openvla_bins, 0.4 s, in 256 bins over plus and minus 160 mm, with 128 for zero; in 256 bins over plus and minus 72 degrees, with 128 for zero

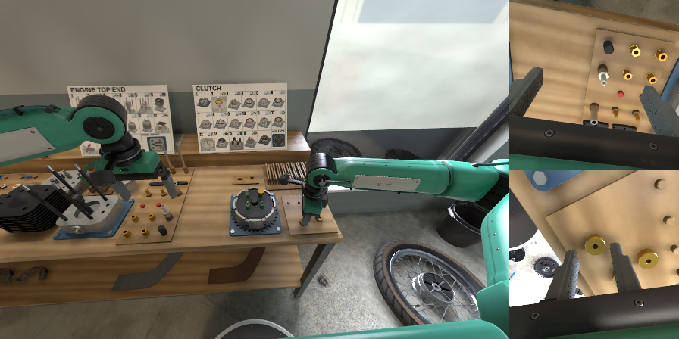R 171 160 577, 0 76 65, 20 -64 74, 36. L -276 65 445, 0 75 66, -100 3 -4, 110. Base. Camera 541, 0 -76 -65

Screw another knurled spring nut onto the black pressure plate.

128 143 142 128 128 128 82 128 128 128 128 128 128 254 128 128 128
